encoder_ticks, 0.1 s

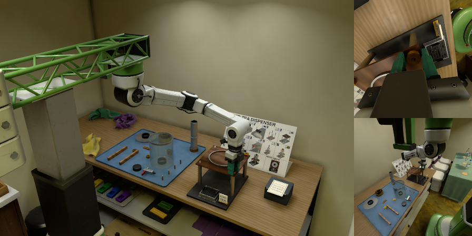R joints 14 70 98 84 -70 -80 4, 570 -432 169, 0 0 -100, -97 25 0, 36. Torso joints 612. Base. Camera -685 -869 1073, 77 47 -42, 51 -86 -2
2206,2841,3158,2999,1247,1132,2097,36,612,0,0,2048

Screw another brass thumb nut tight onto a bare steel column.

2203,2821,3131,2999,1267,1107,1806,36,610,0,0,2048
